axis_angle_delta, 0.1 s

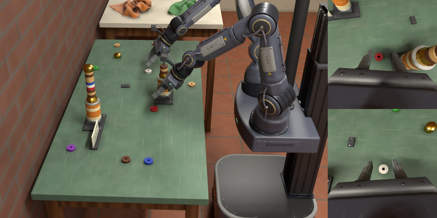R 584 -219 823, 65 12 -75, 17 -98 -1, 51. L 520 100 850, 63 -17 -76, -26 -97 1, 51. Base. Camera 429 1582 1760, 4 -83 -56, -100 -4 0

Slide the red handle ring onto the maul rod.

right position: 0.0 0.0 0.0
left position: 1.5 0.4 -2.6; rotation: 0.06 -0.14 0.99 3.0
